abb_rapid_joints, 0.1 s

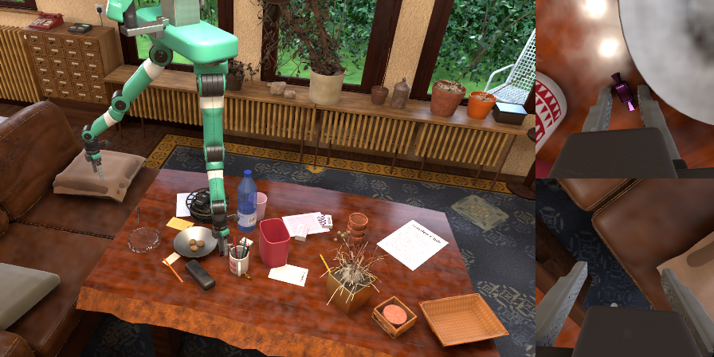R joints 30 35 20 0 -55 -30, 327 -387 135, 0 0 -100, 0 -100 0, 80. L joints 63 -5 44 -6 -33 -59, 59 345 17, 0 12 -99, -1 -99 -12, 27. Torso joints 431. Base. Camera 803 1467 1417, -53 -61 -59, -77 63 5
T_ROB_R: MoveAbsJ [29.8,35.3,20.1,0.0,-55.5,-29.8], vmax, fine, tool0;
T_ROB_R: g_MoveTo 80.0;
T_ROB_L: MoveAbsJ [63.0,-5.0,44.1,-5.8,-32.8,-58.9], vmax, fine, tool0;
T_ROB_L: g_MoveTo 27.5;
Set_torso [431.2];
Set_base [0.0,0.0,0.0];

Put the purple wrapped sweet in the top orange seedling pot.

T_ROB_L: g_MoveTo 26.0;
